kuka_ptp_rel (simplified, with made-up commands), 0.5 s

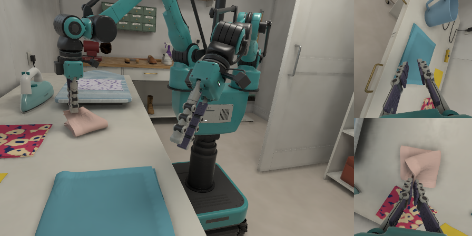R joints 56 36 127 -5 90 12, 330 -668 877, -7 -4 -100, 93 36 -8, 3. L joints -38 67 98 10 51 74, 730 -410 939, 41 -49 -77, 50 -58 64, 26. Torso joints 99. Camera 1128 -553 1136, -89 29 -35, 28 96 8

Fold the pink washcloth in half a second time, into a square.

R: PTP_REL {A1 -6.54, A2 -1.43, A3 -6.84, A4 0.05, A5 0.55, A6 6.53}
R: GRIP(5.0)
L: PTP_REL {A1 -0.01, A2 0.08, A3 -0.05, A4 0.01, A5 0.01, A6 -0.01}
